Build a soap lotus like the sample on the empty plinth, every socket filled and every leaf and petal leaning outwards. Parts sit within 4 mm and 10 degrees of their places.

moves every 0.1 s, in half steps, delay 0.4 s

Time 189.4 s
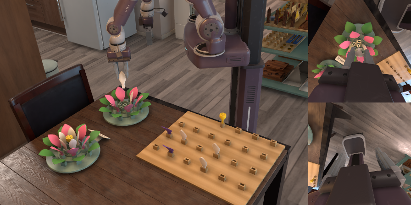C533 R481665659499600500500500600094e517550666 L450674579500600501600500496030e495564578

hold
L502500498
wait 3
L504508500
L504522500502498502500
L502540500504496502500
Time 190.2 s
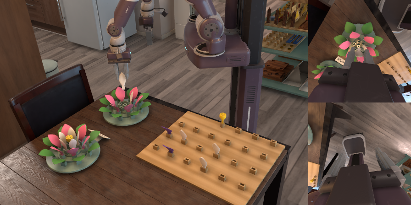C533 R481665659499600500500500600094e517550666 L450675579500600501600500496030e495564578

L502550498
L502550500502500502500
L502542500
L502528500
L504518500
hold
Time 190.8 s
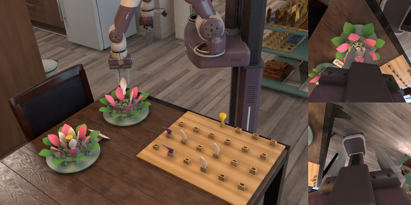C533 R481665659499600500500500600094e517550666 L450685579499600503600501498030e490570577

hold
hold
hold
L500500502
L500502502498500500500
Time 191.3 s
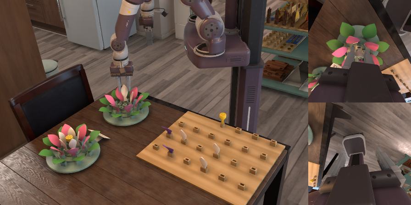C533 R481665659499600500500500600094e517550666 L450690579498600503600502498030e488573577

L502508502
L502514500
L502518500
L502518500
L502514500
L502510500
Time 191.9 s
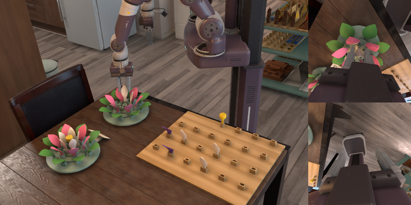C533 R481665659499600500500500600094e517550666 L450692579498600502600502498030e487575577

hold
hold
hold
L502498500500500500510
L502498500500500500504
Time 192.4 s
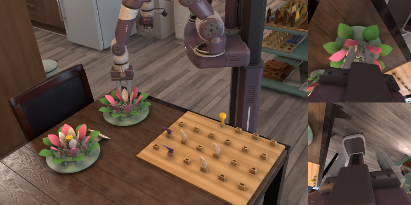C533 R481665659499600500500500600094e517550666 L450696579498600502600502498030e485577578

hold
hold
hold
hold
L502484500
L502466496
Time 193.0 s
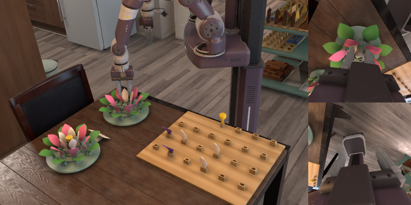C533 R481665659499600500500500600094e517550666 L450696579498600502600502498034e485577578

L514446485500496500500
L527436469500488500510
L545454448500466500500
L557480431500442498500
L561496428498430498500
L559500429498426498500
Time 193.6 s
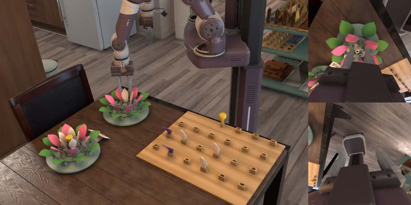C533 R481665659499600500500500600094e517550666 L453686576498600502600502502034e491569575

L557502433498426498500
L557502433498424498500
L559504433498426498500
L559504433498426498500
L557502433498426498500
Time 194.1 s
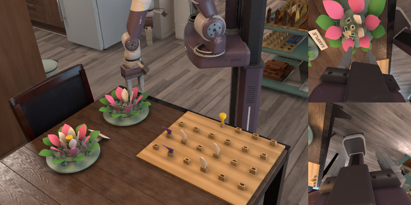C533 R481665659499600500500500600094e517550666 L467684558498600501581501558044e500564565

L557502433498424498500
L557504433498424498500
L557504433498426498500
L557502433498426498500
L557502435500426498500
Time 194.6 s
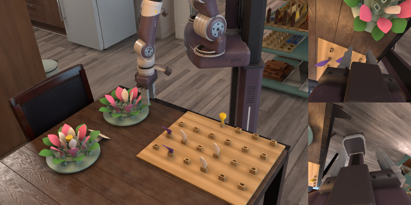C533 R481665659499600500500500600094e517550666 L483685538498600500520500598044e507563554

L557502435500426498500
L557502433498426498500
L559504429498428498500
L559506431498436498500
L550514439498454498500
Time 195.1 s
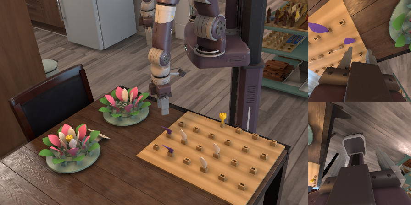C533 R481665659499600500500500600094e517550666 L496686522499600501461499592044e515564542

L541522454498472498500
L525524474498486500500
L509522491
hold
L502502502
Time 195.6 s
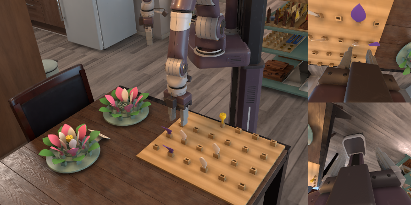C533 R481665659499600500500500600094e517550666 L510689506500600500422500563044e523568531

hold
hold
L500508502
L498520504498500500500
L498530504
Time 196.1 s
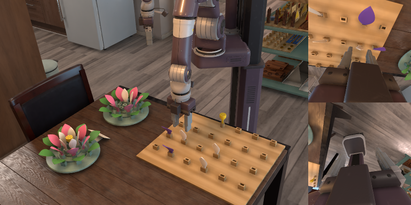C533 R481665659499600500500500600094e517550666 L511692504500600500421500561044e523570529

L500534504
L502532504498500500500
L502524504
L500512502
hold
